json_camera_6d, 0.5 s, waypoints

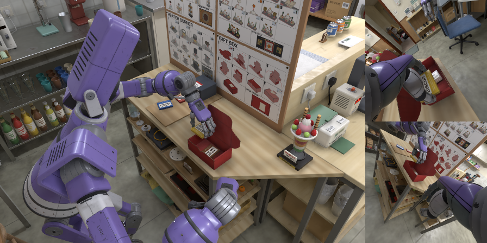R 132 255 933, 10 63 77, 25 -76 60, 25, tips 15 27 124, 24 67 126, 7 67 126, -10 40 66. L 75 38 1234, 5 75 66, -63 -48 60, 69, tips 16 -5 124, 21 -89 125, 4 -89 125, -13 -89 121. Base. Camera 1800, -6 -75 -66
{"right": {"position": [0.132, 0.255, 0.933], "rotation": [-0.963, -0.127, 0.237, 0.248, -0.763, 0.597], "gripper": 0.025, "thumb": [0.015, 0.027, 0.124], "index": [0.024, 0.067, 0.126], "middle": [0.007, 0.067, 0.126], "ring": [-0.010, 0.040, 0.066]}, "left": {"position": [0.075, 0.038, 1.234], "rotation": [-0.771, 0.451, -0.450, -0.635, -0.483, 0.603], "gripper": 0.069, "thumb": [0.016, -0.005, 0.124], "index": [0.021, -0.089, 0.125], "middle": [0.004, -0.089, 0.125], "ring": [-0.013, -0.089, 0.121]}, "base": [0.000, 0.000, 0.000]}

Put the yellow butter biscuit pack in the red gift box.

{"right": {"position": [0.132, 0.256, 0.933], "rotation": [-0.963, -0.128, 0.236, 0.247, -0.765, 0.595], "gripper": 0.025, "thumb": [0.015, 0.027, 0.125], "index": [0.024, 0.067, 0.126], "middle": [0.007, 0.067, 0.126], "ring": [-0.010, 0.040, 0.066]}, "left": {"position": [0.113, 0.112, 1.241], "rotation": [-0.771, 0.453, -0.448, -0.634, -0.479, 0.607], "gripper": 0.054, "thumb": [0.016, -0.024, 0.123], "index": [0.021, -0.080, 0.125], "middle": [0.004, -0.085, 0.124], "ring": [-0.012, -0.085, 0.121]}, "base": [0.000, 0.000, 0.000]}
